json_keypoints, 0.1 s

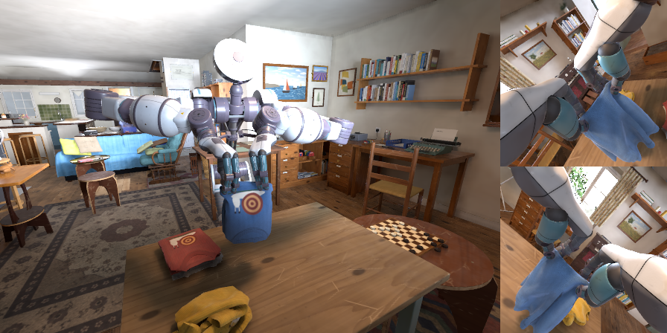R 756 -206 1063, 29 -2 -96, 93 26 27, 1, tips 27 50 151, 34 73 155, 6 70 153. L 765 -98 1064, 29 -2 -96, -85 46 -27, 1, tips 20 -49 152, 25 -72 154, 6 -70 154. Base. Camera 1388 -336 1308, -92 30 -27, 31 95 -2
{"right": {"points": [720.9, -203.5, 1177.6, 745.7, -209.0, 1059.8, 765.5, -203.4, 1065.7], "thumb": [26.6, 49.6, 151.3], "index": [33.9, 72.8, 154.6], "middle": [5.6, 70.1, 153.4]}, "left": {"points": [730.5, -95.8, 1179.0, 756.1, -93.4, 1061.3, 774.1, -103.1, 1066.9], "thumb": [20.0, -49.3, 151.6], "index": [24.8, -71.5, 154.4], "middle": [5.9, -70.4, 154.3]}, "base": [0.0, 0.0, 0.000]}

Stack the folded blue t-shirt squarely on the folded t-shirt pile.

{"right": {"points": [722.0, -230.9, 1174.8, 750.7, -234.8, 1057.9, 768.7, -228.3, 1063.8], "thumb": [25.3, 78.3, 138.1], "index": [29.5, 49.3, 144.3], "middle": [6.2, 60.9, 148.8]}, "left": {"points": [723.9, -122.4, 1177.2, 753.0, -117.5, 1060.4, 770.4, -125.5, 1066.1], "thumb": [26.0, -80.2, 137.6], "index": [28.8, -47.3, 144.4], "middle": [6.7, -58.4, 148.3]}, "base": [0.1, 0.0, 0.000]}
